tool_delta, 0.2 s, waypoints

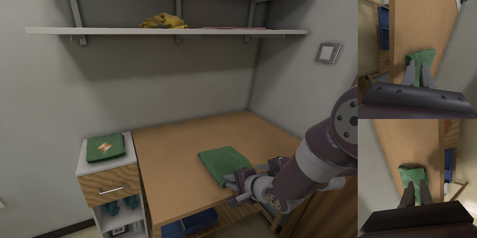R 321 473 480, -27 62 74, 23 78 -57, 17. L 184 473 431, -28 61 74, -21 -79 57, 17. Base. Camera 1322, 0 46 89, 100 0 0

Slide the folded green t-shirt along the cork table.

R495457496476499501500 L500545496525500500500 B499500500
